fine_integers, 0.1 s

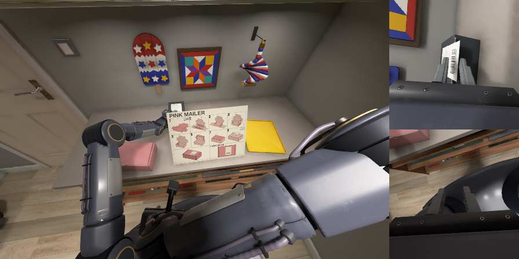R 140 44 211, 42 6 -91, -31 -93 -21, 35. L 718 -104 81, 71 -63 -31, -35 7 -94, 20. Base. Head -18 50. Camera 46 -24 701, 61 -20 -77, -31 -95 0
14024,4364,21111,-28903,5307,-6135,3480,71798,-10368,8148,-11176,19784,-15548,2045,0,0,0,-3153,8722

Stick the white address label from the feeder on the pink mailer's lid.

14006,4384,21108,-28902,5304,-6134,3480,71791,-10346,8457,-11167,19758,-15544,1300,-6,15,0,-3142,8721
